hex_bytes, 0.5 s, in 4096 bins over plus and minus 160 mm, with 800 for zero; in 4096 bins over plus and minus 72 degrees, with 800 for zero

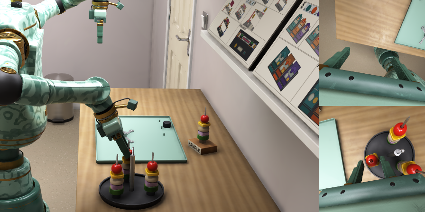R -65 657 1415, 45 89 6, 15 0 -99, 43. L -226 469 2125, 0 100 0, 12 0 -99, 110. Base. Camera 771, 2 34 94, 100 -5 0

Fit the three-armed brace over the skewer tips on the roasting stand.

75D5065C17C07FA8839B77FC8037FE8008008000007FF800801
